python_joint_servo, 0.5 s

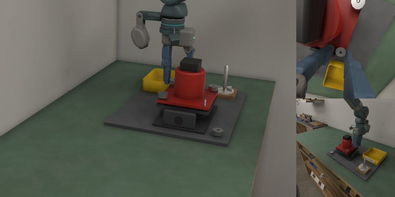R joints -6 49 83 0 48 77, 668 65 88, 0 0 -100, 94 33 0, 34. Torso joints 256. Camera 40 1086 488, 53 -77 -36, -82 -58 4
arm.servo_j([-0.102, 0.853, 1.447, -0.005, 0.839, 1.340])
arm.gripper.move(0.034)
torso.move(0.256)

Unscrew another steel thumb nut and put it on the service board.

arm.servo_j([-0.109, 0.844, 1.465, -0.001, 0.826, 0.954])
arm.gripper.move(0.000)
